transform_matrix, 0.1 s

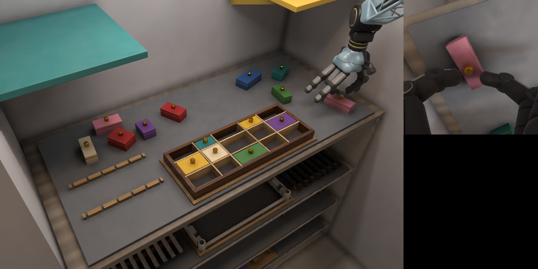R 557 -507 77, -2 4 -100, 59 81 2, 26, tips 0 -26 158, 30 123 159, 0 24 160, -30 125 156. Camera 316 611 793, 46 -58 -67, -78 -63 0
matrix: -0.810 0.586 -0.020 0.557 0.586 0.810 0.037 -0.507 0.038 0.019 -0.999 0.077; gripper: 0.026; thumb: 0.000 -0.026 0.158; index: 0.030 0.123 0.159; middle: 0.000 0.024 0.160; ring: -0.030 0.125 0.156

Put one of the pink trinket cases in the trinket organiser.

matrix: -0.809 0.587 -0.027 0.557 0.586 0.810 0.032 -0.508 0.040 0.010 -0.999 0.058; gripper: 0.017; thumb: 0.000 -0.021 0.158; index: 0.030 0.126 0.157; middle: 0.000 0.020 0.161
